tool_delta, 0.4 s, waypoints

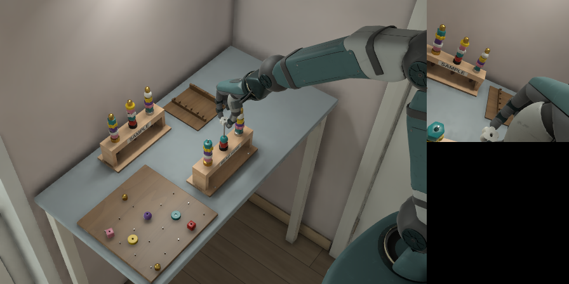R 42 909 902, -13 99 -9, -53 0 85, 11, tips 15 27 125, 16 62 125, 6 44 71. Base. Camera 1090, 1 74 67, 100 -2 0

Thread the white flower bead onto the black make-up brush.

R497501516499502503489t501504499i500497499m500500500 B500500500
